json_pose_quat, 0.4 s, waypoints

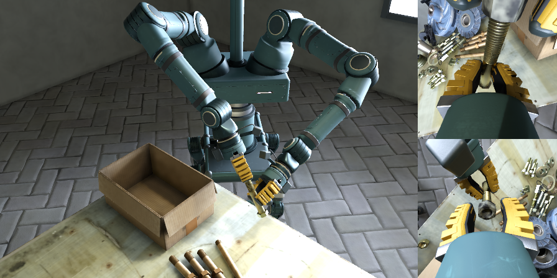R 634 -32 197, 32 38 -87, 92 10 38, 45. L 659 5 121, 59 -69 -41, -79 -40 -47, 16. Camera 1517 -141 933, -82 1 -57, 3 100 -3
{"right": {"position": [0.634, -0.032, 0.197], "rotation": [0.000, 0.621, 0.740, 0.259], "gripper": 0.045}, "left": {"position": [0.659, 0.005, 0.121], "rotation": [0.088, 0.642, -0.540, 0.537], "gripper": 0.016}}

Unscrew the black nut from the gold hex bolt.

{"right": {"position": [0.633, -0.032, 0.198], "rotation": [-0.023, 0.684, 0.681, 0.260], "gripper": 0.044}, "left": {"position": [0.658, 0.006, 0.122], "rotation": [0.088, 0.642, -0.540, 0.538], "gripper": 0.007}}
